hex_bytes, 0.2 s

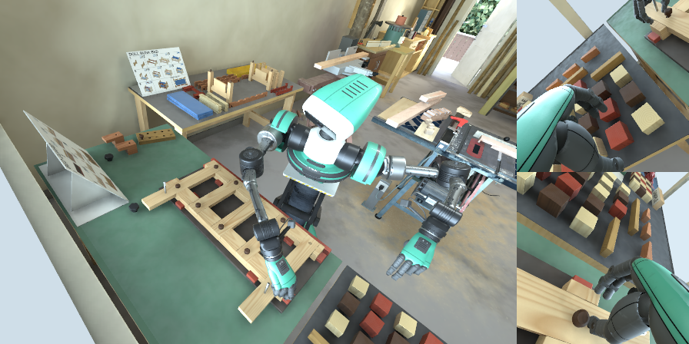R 196 777 359, -1 100 -1, 66 0 -75, 31, tips 15 23 124, 24 69 125, 7 69 125, -10 41 66, -22 39 60. L 564 679 408, 0 100 -2, 67 1 74, 67, tips 15 -6 124, 24 -88 125, 6 -88 125, -10 -40 66, -22 -39 60. Base. Camera 849, 11 65 75, 99 -16 0

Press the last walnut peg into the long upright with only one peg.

8297FE803800800800ACE8008008008008008008008008008008008008008008008008008008008008004CF800800800800800800800800800800800800800800800800800800
